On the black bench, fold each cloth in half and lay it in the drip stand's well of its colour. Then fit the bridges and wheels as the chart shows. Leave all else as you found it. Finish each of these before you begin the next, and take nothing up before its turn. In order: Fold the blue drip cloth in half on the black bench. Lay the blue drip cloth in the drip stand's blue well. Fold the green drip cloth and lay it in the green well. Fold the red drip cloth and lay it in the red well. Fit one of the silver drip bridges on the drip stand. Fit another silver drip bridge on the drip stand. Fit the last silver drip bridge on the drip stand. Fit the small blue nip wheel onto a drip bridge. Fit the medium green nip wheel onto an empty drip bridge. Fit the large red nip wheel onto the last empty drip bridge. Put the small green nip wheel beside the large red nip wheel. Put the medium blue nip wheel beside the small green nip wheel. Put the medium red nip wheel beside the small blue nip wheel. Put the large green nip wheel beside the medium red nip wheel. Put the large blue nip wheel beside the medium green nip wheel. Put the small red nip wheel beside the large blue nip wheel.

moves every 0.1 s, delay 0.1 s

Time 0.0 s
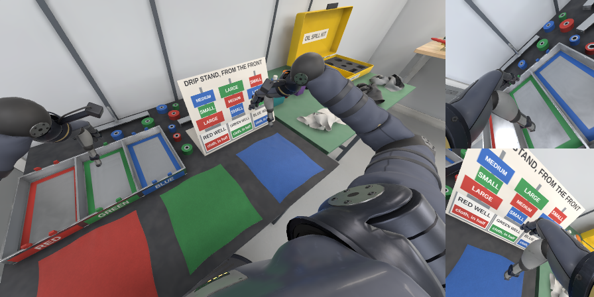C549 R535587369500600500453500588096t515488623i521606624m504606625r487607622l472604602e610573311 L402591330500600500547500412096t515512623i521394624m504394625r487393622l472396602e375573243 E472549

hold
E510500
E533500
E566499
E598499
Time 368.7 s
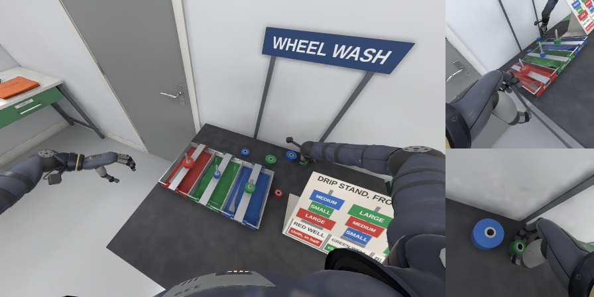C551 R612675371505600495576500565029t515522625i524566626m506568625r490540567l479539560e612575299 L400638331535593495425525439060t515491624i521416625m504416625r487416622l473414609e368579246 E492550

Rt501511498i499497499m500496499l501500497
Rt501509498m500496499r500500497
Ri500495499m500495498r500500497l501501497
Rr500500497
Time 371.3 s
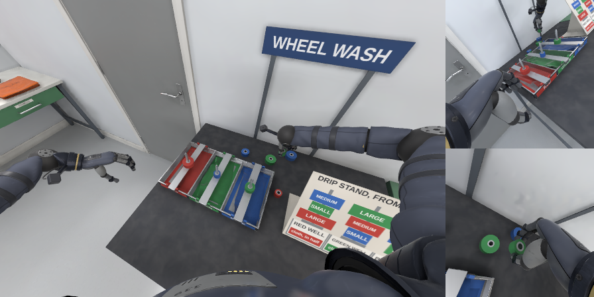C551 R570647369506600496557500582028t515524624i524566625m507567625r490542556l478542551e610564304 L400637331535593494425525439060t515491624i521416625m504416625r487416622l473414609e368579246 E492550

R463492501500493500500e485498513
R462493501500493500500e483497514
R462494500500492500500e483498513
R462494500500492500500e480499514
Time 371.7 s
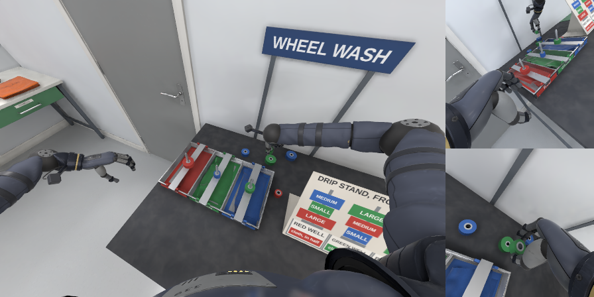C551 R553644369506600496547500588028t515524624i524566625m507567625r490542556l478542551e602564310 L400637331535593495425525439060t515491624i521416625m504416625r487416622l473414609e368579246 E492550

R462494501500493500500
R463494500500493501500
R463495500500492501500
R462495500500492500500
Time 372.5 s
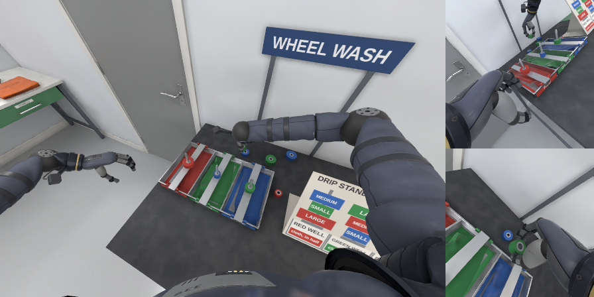C551 R520640370507600498525500597028t515524624i524566625m507567625r490542556l478542551e582564321 L400637331535593494425525439060t515491624i521416625m504416625r487416622l473414609e368579246 E492550

R463495501500492500500e474500508
R463496500500492501500e474500507
R462496500500492501500
R462496500501492500500
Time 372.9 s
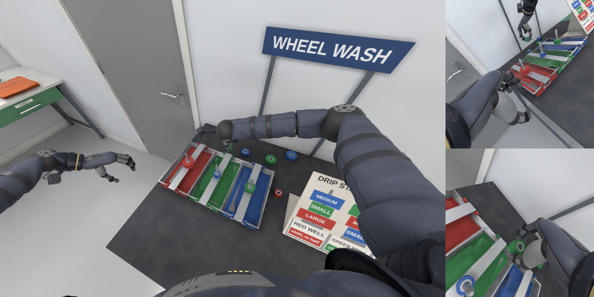C551 R503638370507600498514501599028t515524624i524566625m507567625r490542556l478542551e571564324 L400637331535593495425525439060t515491624i521416625m504416625r487416622l473414609e368579246 E492550

R462497499501492500500
R462497498500492500500
R463497498500493500500e471499502
R463498497500493501500e472499501
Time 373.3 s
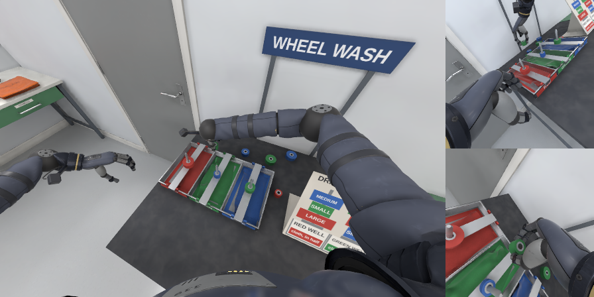C551 R486637369507600499502500600028t515524624i524566625m507567625r490542556l478542551e558565325 L400637331535593495425525439060t515491624i521416625m504416625r487416622l473414609e368579246 E492550

R463498495500492501500t500509499r500501500e472500500
R463499493500492500500e470502499
R463498492501493500500e471503497
R462499490501494501500e471503496
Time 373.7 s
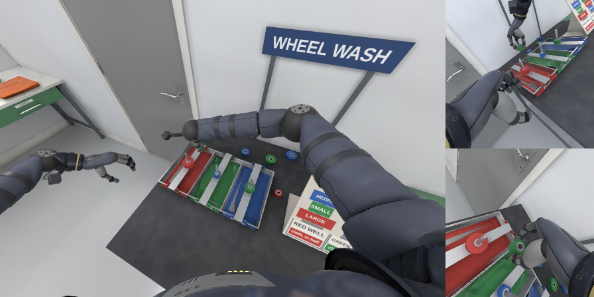C551 R470636367507600500491500600028t515524625i524566625m507567625r490543556l478542551e545566324 L400637331535593494425525439060t515491624i521416625m504416625r487416622l473414609e368579246 E492550

R466499491500494501500
R473500493500495500500
R480503496e483511494
R487507498e488515494
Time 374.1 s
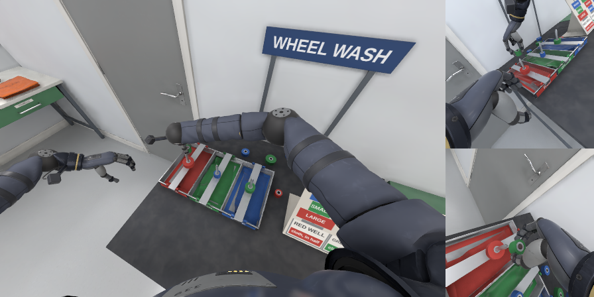C551 R457637364507600501484500599028t515524625i524566625m507567625r490543556l478542551e535568322 L400637331535593495425525439060t515491624i521416625m504416625r487416622l473414609e368579246 E492550

R494506499e494510496
hold
R500500500
hold
R500500500500499500500
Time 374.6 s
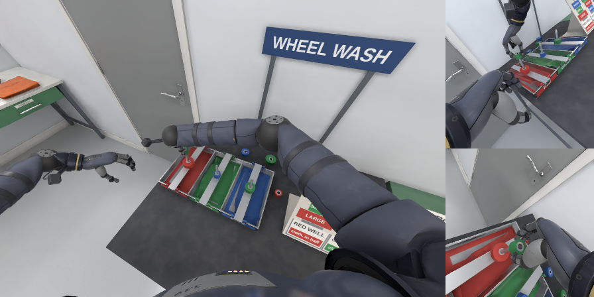C551 R455638364507600501484500599028t515524625i524566625m507567625r490543556l478542551e534571321 L400637331535593495425525439060t515491624i521416625m504416625r487416622l473414609e368579246 E492550

R500501500
R501503501500500499500e500507498
R501504501e499508498
R500503500e500508498
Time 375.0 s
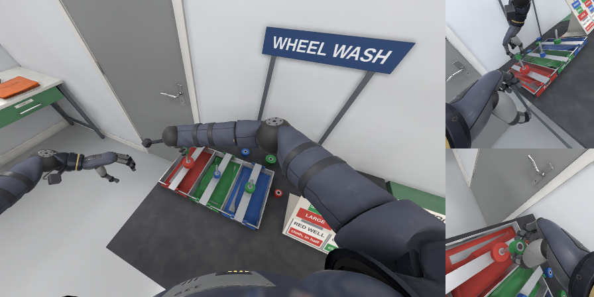C551 R456639364508600501484500599028t515524625i524566625m507567625r490543556l478542551e533573321 L400637331535593494425525439060t515491624i521416625m504416625r487416622l473414609e368579246 E492550

R500503500e500508498
R501503500e502510497
R501503501e501509497
R501504500e500508498
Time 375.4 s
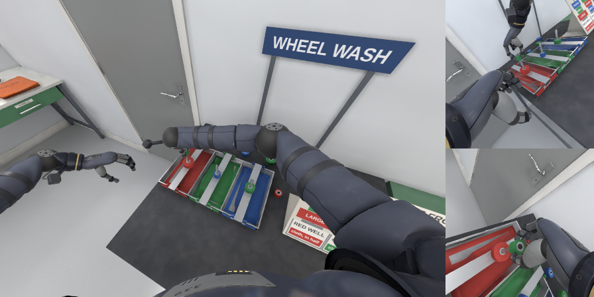C551 R456641364508600501484500599028t515524625i524566625m507567625r490543556l478542551e534577320 L400637331535593495425525439060t515491624i521416625m504416625r487416622l473414609e368579246 E492550

R500504500t500509498m499496499
R500504499
R500504499
R500505500
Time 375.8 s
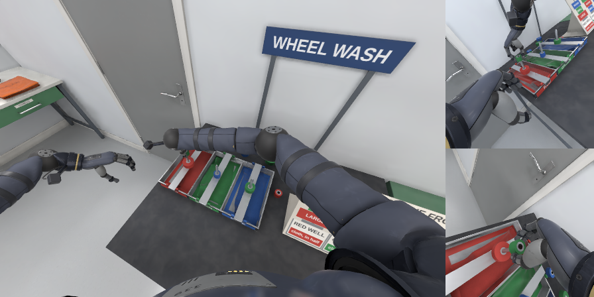C551 R456643364508600501484500599027t515524624i524566625m506567625r490543556l478542551e534578319 L400637331535593494425525439060t515491624i521416625m504416625r487416622l473414609e368579246 E492550

R500505500
R500505500
R500505500
R500505500e499507497
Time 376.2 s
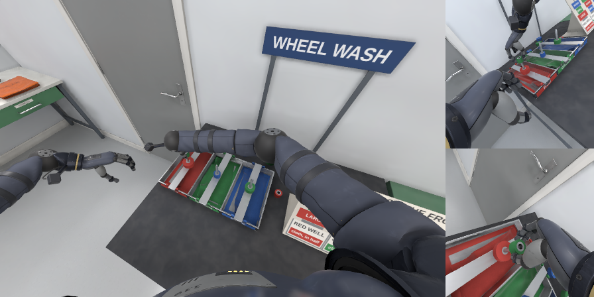C551 R456645364508600501484500599027t515524624i524566625m506567625r490543556l478542551e533579318 L400637331535593495425525439060t515491624i521416625m504416625r487416622l473414609e368579246 E492550

R501505500e500510496
R501505500e500510496
R501505500
R500506500
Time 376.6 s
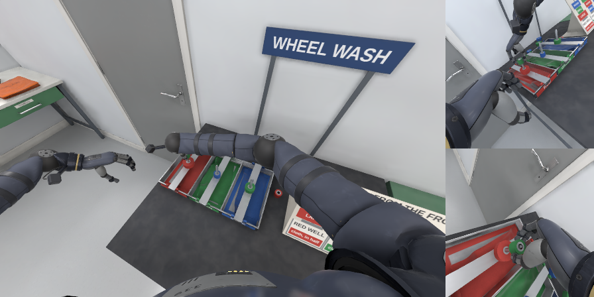C551 R456648364508600501484500599027t515524624i524566625m506567625r490543556l478542551e533583317 L400637331535593495425525439060t515491624i521416625m504416625r487416622l473414609e368579246 E492550

R500505500
R500505500
R500506500
R500506500
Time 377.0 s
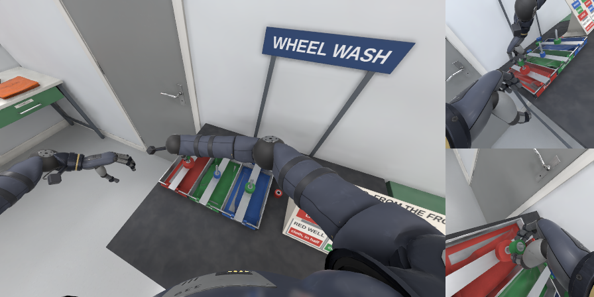C551 R456650364508600501484500599027t515524624i524566625m506567625r490543556l478542551e532584316 L400637331535593495425525439060t515491624i521416625m504416625r487416622l473414609e368579246 E492550

R500506500
R500505500
R501505500
R501505500
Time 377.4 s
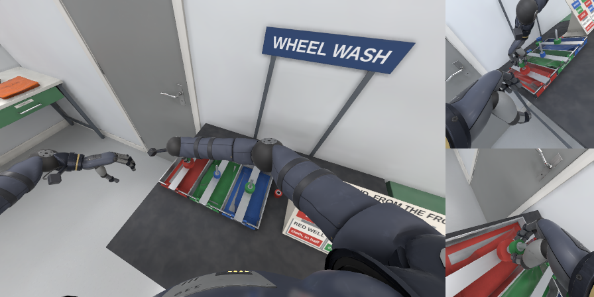C551 R456653364508600501484500599027t515524624i524566625m506567625r490543556l478542551e532586315 L400637331535593495425525439060t515491624i521416625m504416625r487416622l473414609e368579246 E492550

R500505500
R500505500
R500506500
R500506500
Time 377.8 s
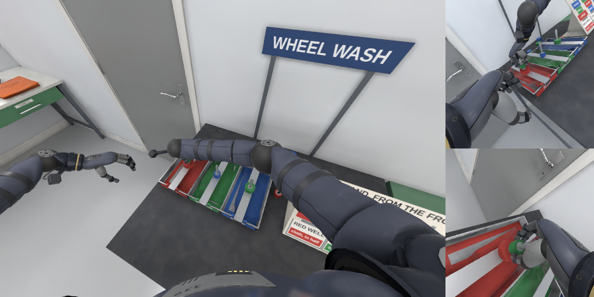C551 R456655364508600501484500599027t515524624i524566625m506567625r490543556l478542551e531587315 L400637331535593495425525439060t515491624i521416625m504416625r487416622l473414609e368579246 E492550

R500506500
R501505500
R501503500
hold
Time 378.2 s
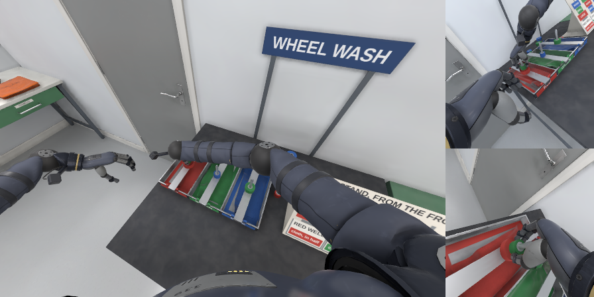C551 R456657364508600501484500599027t515524624i524566625m506567625r490543556l478542551e531588314 L400637331535593495425525439060t515491624i521416625m504416625r487416622l473414609e368579246 E492550

hold
Rt502508498m500497499
Rt501503500i500498500m500499500
Rt500499500i500501500m500501500
Rt499498500i500502500m500502500
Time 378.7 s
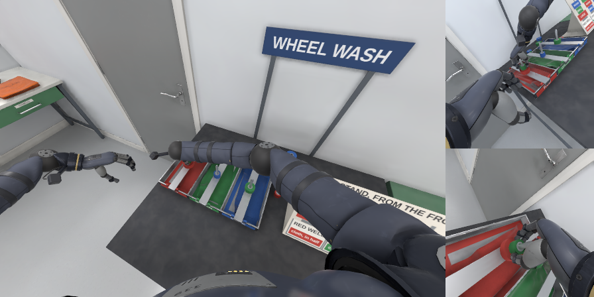C551 R456657364508600501484500599029t515523625i524567626m506568625r490543556l478542551e531588314 L400637331535593495425525439060t515491624i521416625m504416625r487416622l473414609e368579246 E492550

Rt499497500i500503500m500503500
Rt500496500i500504500m500504500
Rt500491500i500511500m500510500r500499504l500499503
Rt500487500i500516500m500515500
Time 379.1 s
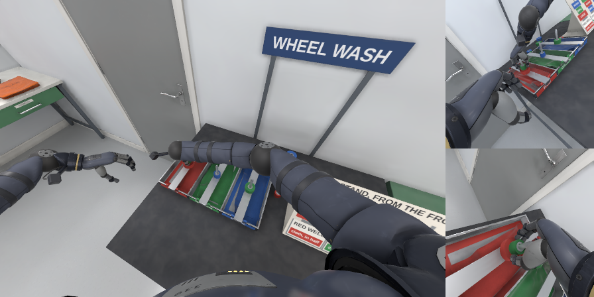C551 R456657364508600501484500599039t515519625i524572626m506573625r490543557l478541551e531588314 L400637331535593495425525439060t515491624i521416625m504416625r487416622l473414609e368579246 E492550

Ri500513500r500498507l501498506
Rr500500504
Rt501498500m501502500r500501503l500500503
Rr500500502l500500502
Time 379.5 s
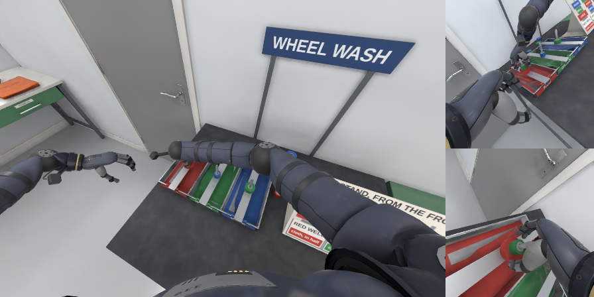C551 R456657364508600501484500599062t515508625i524585626m506585625r490542563l478540557e531588314 L400637331535593495425525439060t515491624i521416625m504416625r487416622l473414609e368579246 E492550

Rl500500502
hold
Rr500499501
R500495500r500499501
R500488500
R500480500r500500501
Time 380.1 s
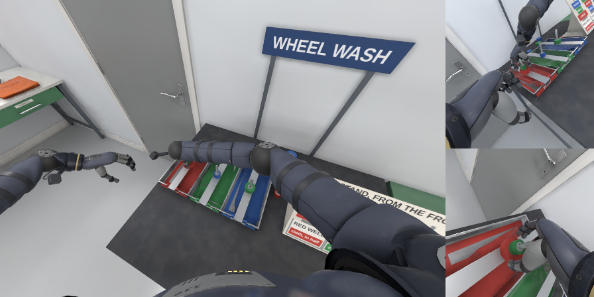C551 R456656364508600501484500599062t515508625i524585626m507585625r490541565l478540559e531588314 L400637331535593494425525439060t515491624i521416625m504416625r487416622l473414609e368579246 E492550

R500475499499500500500r500500501
R501475499e505486508
R500476500
R500480500
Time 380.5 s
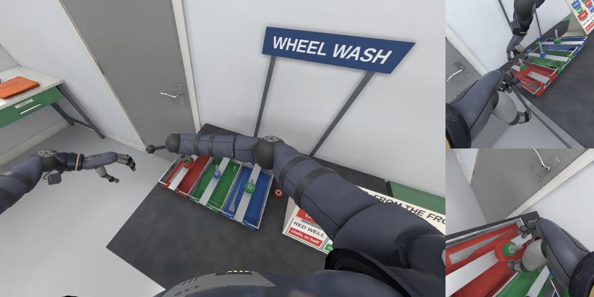C551 R456645364508600500484501599062t515508625i524585626m507585625r490540566l478540559e534582318 L400637331535593494425525439060t515491624i521416625m504416625r487416622l473414609e368579246 E492550

R500482500
R503485502
R506488503500501500500
R511490506500502500500
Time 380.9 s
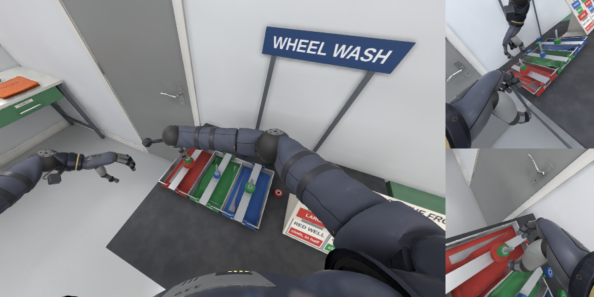C551 R457638365508600500484501599062t515508625i524585626m507585625r490540566l478540559e536579319 L400637331535593495425525439060t515491624i521416625m504416625r487416622l473414609e368579246 E492550

R516491509500502500500
R520493511
R520495511500501501500
R516496509e514495504
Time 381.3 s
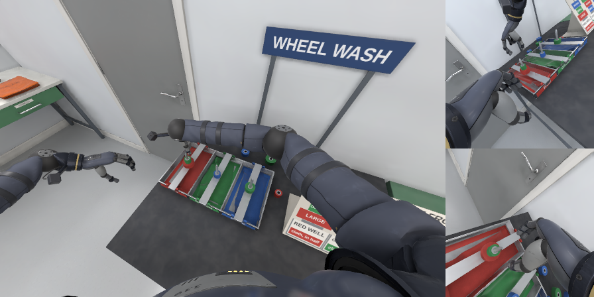C551 R464634368507600500486501599062t515508625i524585626m507585625r490540566l478540559e542578321 L400637331535593495425525439060t515491624i521416625m504416625r487416622l473414609e368579246 E492550

R512498506500501500500
R507500504
hold
R500500500
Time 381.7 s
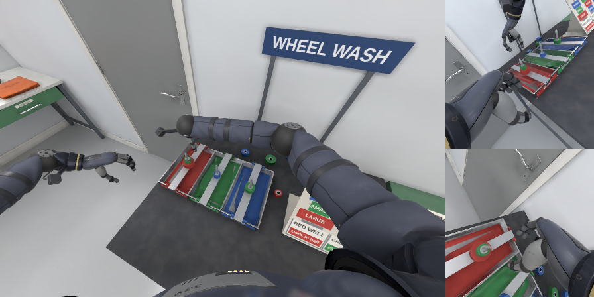C551 R468634371507600500487501599062t515508625i524585626m507585625r490540566l478540559e545577322 L400637331535593495425525439060t515491624i521416625m504416625r487416622l473414609e368579246 E492550

hold
hold
R504502502
R516510510501501500500e510499502
R535522520e524499503
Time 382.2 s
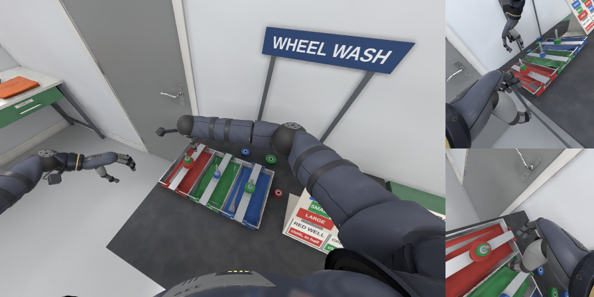C551 R469635372507600500487501599062t515508625i524585626m507585625r490540566l478540559e547577322 L400637331535593495425525439060t515491624i521416625m504416625r487416622l473414609e368579246 E492550

R556531529502501499500e536499502
R574538531502502499500e545498500
R586541528501503500500e550496498
R590540521499503500500e550496495
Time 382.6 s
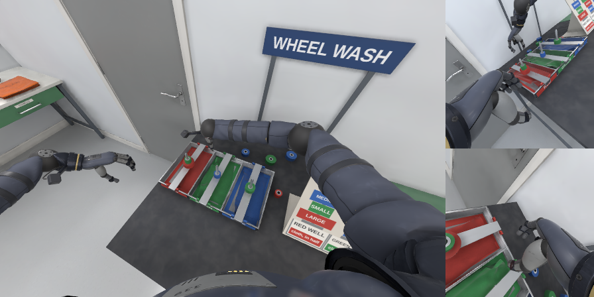C551 R496650384509600503490498600062t515508625i524585626m507585625r490540566l478540559e565576322 L400638331535593495425525439060t515491624i521416625m504416625r487416622l473414609e368579246 E492550

R584534514499502500500e545496492
R570526506499502500500e536496492
R548517501499502500500e525497493
R523508500e511499497
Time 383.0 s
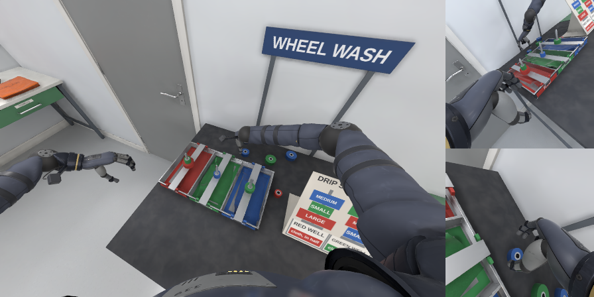C551 R529663389508600501494500600062t515508625i524585626m507585625r490540566l478540559e581574319 L399637331535593495425525439060t515491624i521416625m504416625r487416622l473414609e367579246 E492550

R506502500
hold
hold
hold
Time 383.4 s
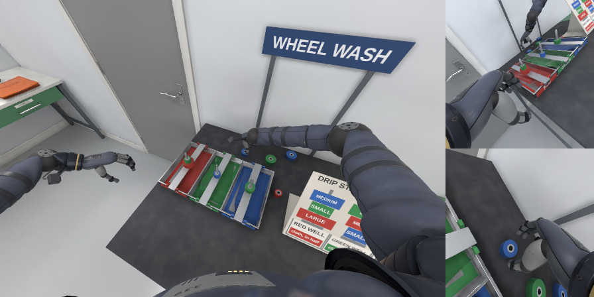C551 R533664389508600501494500600062t515508625i524585626m507585625r490540566l478540559e582574318 L400637331535593494425525439060t515491624i521416625m504416625r487416622l473414609e368579246 E492550

R500501500
R500502500
R500504499
R500505500
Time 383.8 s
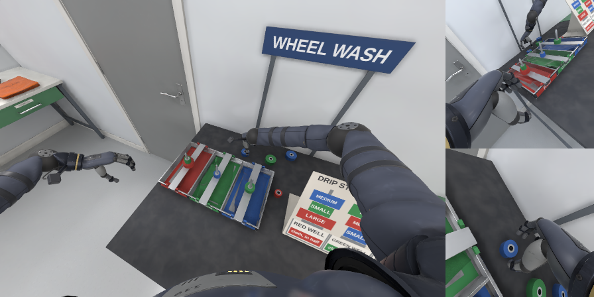C551 R533665389509600501494500600062t515508625i524585626m507585625r490540566l478540559e582574318 L400637331535593495425525439060t515491624i521416625m504416625r487416622l473414609e368579246 E492550

R500506500
R500505500
R499505500
R499505500
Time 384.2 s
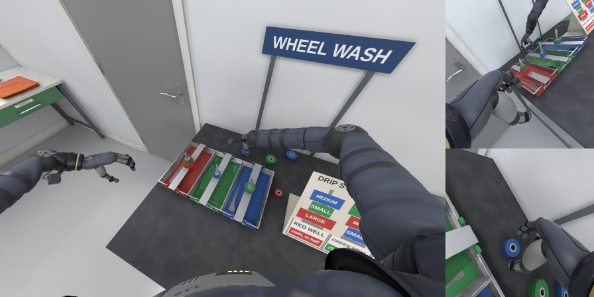C551 R533667389509600501494500600062t515508625i524585626m507585625r490540566l478540559e581576318 L400637331535593495425525439060t515491624i521416625m504416625r487416622l473414609e368579246 E492550

R500506500
R500506500
R500506499
R500505500
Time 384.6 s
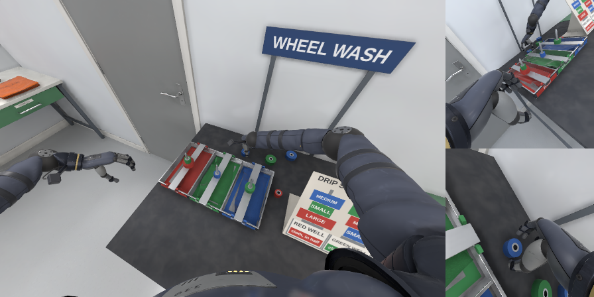C551 R532670389509600500494500600062t515508625i524585626m507585625r490540566l478540559e580578318 L400637331535593495425525439060t515491624i521416625m504416625r487416622l473414609e368579246 E492550

R501505500
R500505500
R500506500
R500506500
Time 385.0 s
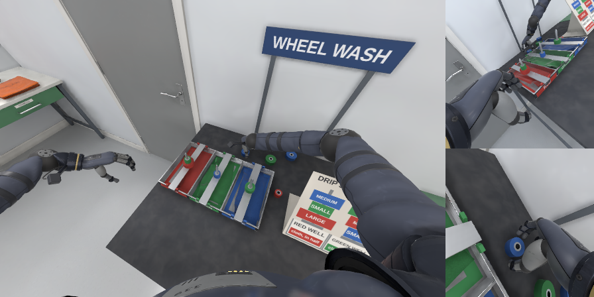C551 R532672389509600501494500600062t515508625i524585626m507585625r490540566l478540559e579579318 L400637331535593495425525439060t515491624i521416625m504416625r487416622l473414609e368579246 E492550

R500505500
R500503500
R500502500
hold
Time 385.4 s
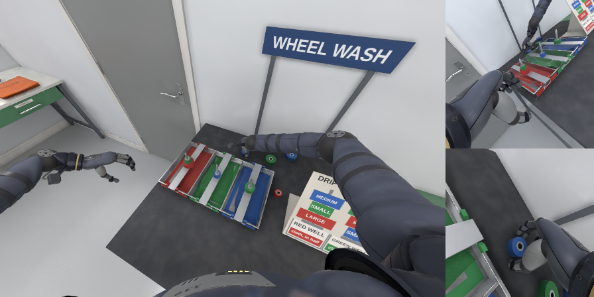C551 R533674389509600501494500600062t515508625i524585626m507585625r490540566l478540559e578581318 L400637331535593494425525439060t515491624i521416625m504416625r487416622l473414609e368579246 E492550

hold
Rt500503500i500497500m500496500
Rt500504500i500495500m500495500
Rt500504500m500495500
Rt500504500i500495500m500495500
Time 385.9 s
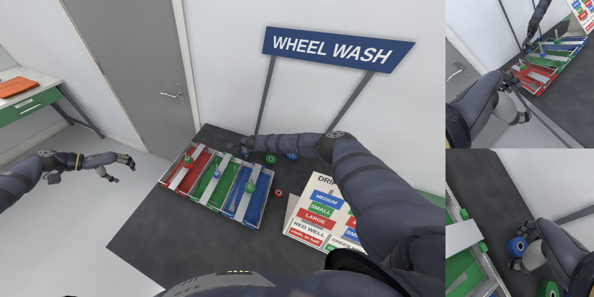C551 R532674389509600501494500600056t515511625i524582626m507581626r490540566l478540559e578581318 L400637331535593495425525439060t515491624i521416625m504416625r487416622l473414609e368579246 E492550

Rt500504500i500495500m500495500
Ri500495500m500495500
Rt500504500i500494500m500495500
Rt499504500i500494500m500499500
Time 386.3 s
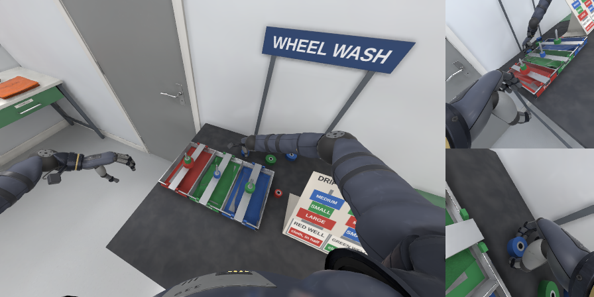C551 R532674389509600501494500600046t516515625i524576626m507576626r490540566l478540559e578581318 L400637331535593495425525439060t515491624i521416625m504416625r487416622l473414609e368579246 E492550

R500500499t499504500i500494500
Rt500501500i500499500
Rt501505499i499497499m500496499
Rt501510498i499495498m500494498r500500497l501500498
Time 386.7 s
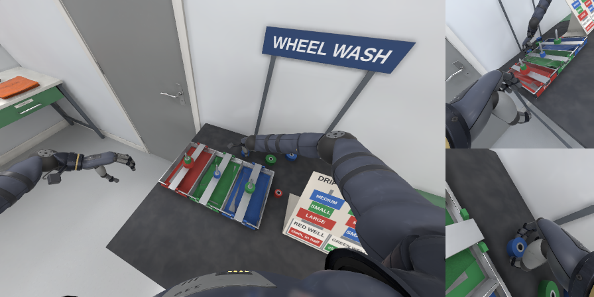C551 R532674389509600501494500600042t515517625i524573626m507576626r490540566l478540559e578581318 L400637331535593495425525439060t515491624i521416625m504416625r487416622l473414609e368579246 E492550

Rt501514497i499493498m499492498
Rt501511498i499494499m500495499r500500497l501501497
Rt501512498m500495499r500500497
Rt501510499r500500497l500500498
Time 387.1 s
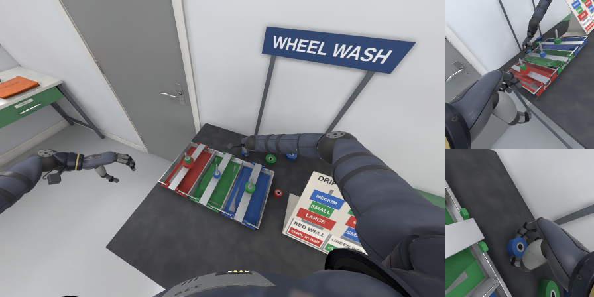C551 R532674389509600501494500600039t515518624i524572625m506573625r490540563l479540557e578581318 L400637331535593494425525439060t515491624i521416625m504416625r487416622l473414609e368579246 E492550

Rt500508499i500495499m500496499l500500498
Rr500500497l500500498
Rl500501498
Rr500501497l500501498
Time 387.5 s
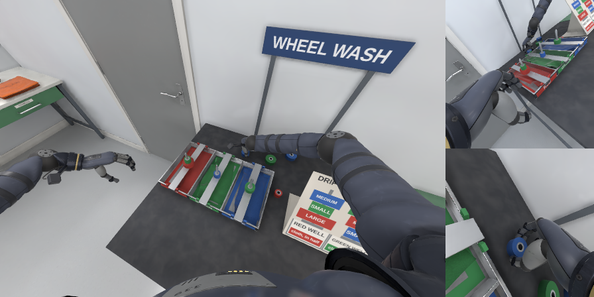C551 R532674389509600501494500600039t515518624i524572625m506573625r490540560l479540554e578581318 L400637331535593494425525439060t515491624i521416625m504416625r487416622l473414609e368579246 E492550

hold
R500499500r500501498l500501498
R500493500
R500485500
R500476500r499501499e508483503
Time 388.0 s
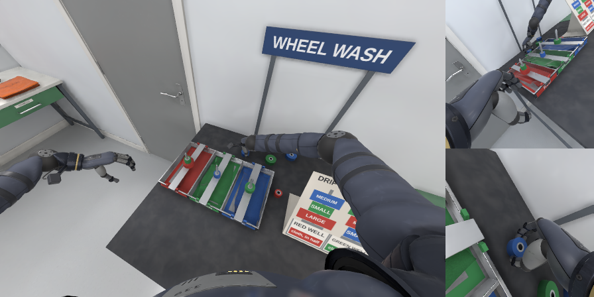C551 R532672389509600501494500600039t515518624i524572625m506573625r490541557l478542551e580579318 L400637331535593494425525439060t515491624i521416625m504416625r487416622l473414609e368579246 E492550

R500470499e511479503
R496470498e508481503
R489474497500499499500t501510499i499495499r500501499
R481475497t501511498i499494499m500495499
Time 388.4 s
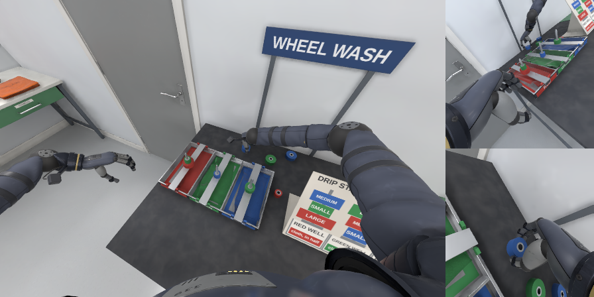C551 R531661388509600501494500600039t515518624i524572625m506573625r490542556l478542551e582571319 L400637331535593494425525439060t515491624i521416625m504416625r487416622l473414609e368579246 E492550

R473477495499499500500t501513498m500494499
R469479494499498500500r500501500
R468483493500498500500t501512498
R468484493e482492507
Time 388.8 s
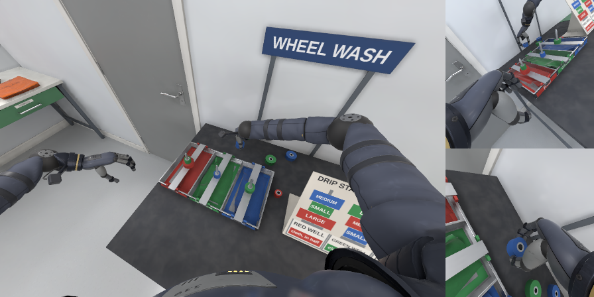C551 R519651386509600501492500600039t515518624i524572625m507573625r490543556l478542551e578568321 L400638331535593494425525439060t515491624i521416625m504416625r487416622l473414609e368579246 E492550

R471486492500499500500
R472487491t501508499i499496499m500496499
R471487491500498500500
R470488490
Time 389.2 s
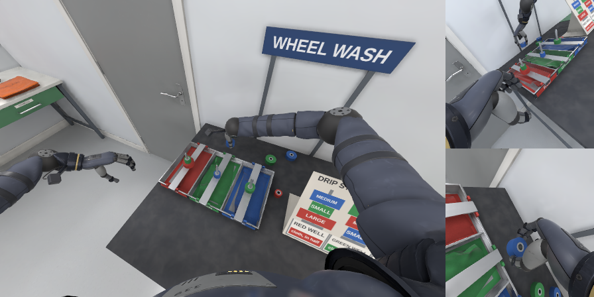C551 R506645383509600501490500600039t516518624i524572625m507573625r490543556l478542551e571565324 L400637331535593494425525439060t515491624i521416625m504416625r487416622l473414609e368579246 E492550

R470489489500499500500t500508499e480495504
R469489488500499500500e478494504
R469490488
R469492488500499500500
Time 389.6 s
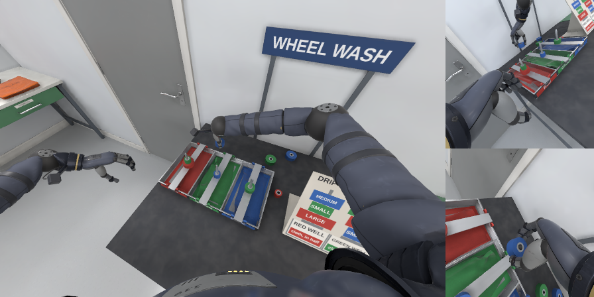C551 R493640378509600501488500599040t516518624i524572625m507573625r490543556l478542551e561564325 L400637331535593495425525439060t515491624i521416625m504416625r487416622l473414609e368579246 E492550

R469493488500498500500
R469495488
R469496488500499500500e473498500
R468497488
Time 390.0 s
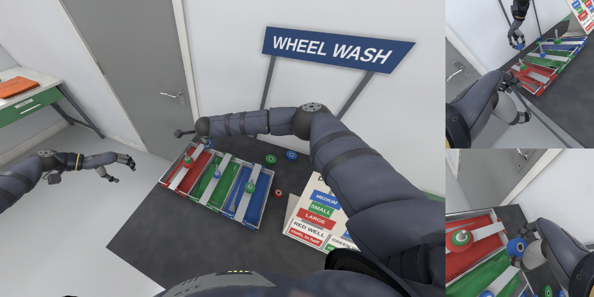C551 R479638373509600501486500599040t516518624i524572625m507573625r490543556l478542551e551564325 L400637331535593494425525439060t515491624i521416625m504416625r487416622l473414609e368579246 E492550

R468498489500499500500
R468499488
R469499489500499501500
R473499490
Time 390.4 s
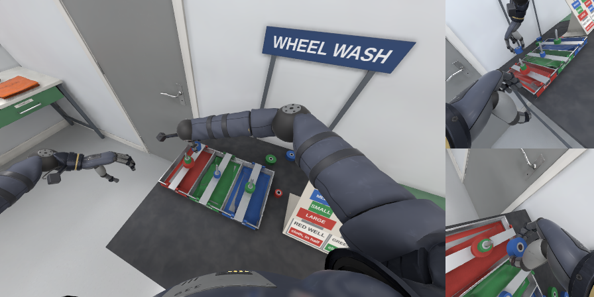C551 R467637368510600501485500599040t516518624i524572625m507573625r490543556l478542551e542565324 L400637331535593494425525439060t515491624i521416625m504416625r487416622l473414609e368579246 E492550

R478500492500499500500e482512493
R484504494e487515493
R490507496e490512495
R495505498
